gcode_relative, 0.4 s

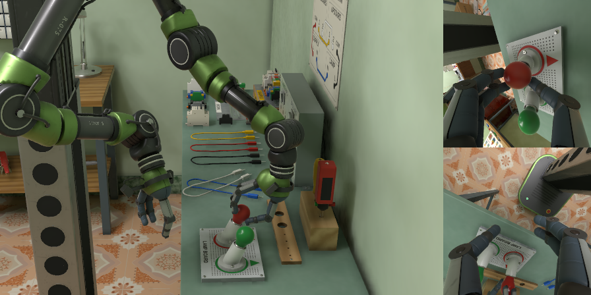R 161 -245 115, 0 0 -100, -57 82 0, 56, tips 0 -37 145, 12 36 146, -12 36 147. L 373 -170 99, -65 9 -75, 70 -31 -64, 32, tips 0 27 144, 12 -28 147, -12 -17 145. Base. Camera 241 -1513 906, 5 91 -42, 100 -5 1

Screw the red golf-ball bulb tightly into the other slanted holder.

T1 G91 G1 X-0.4 Y0.3 Z0.2 A0.0 B0.0 C0.0 S56.3
T2 G91 G1 X-0.3 Y0.1 Z0.6 A-2.1 B-0.1 C-4.9 S15.0
T2 M100 (index) 0.0 -1.7 0.4
T2 M100 (middle) 0.0 1.2 -0.4
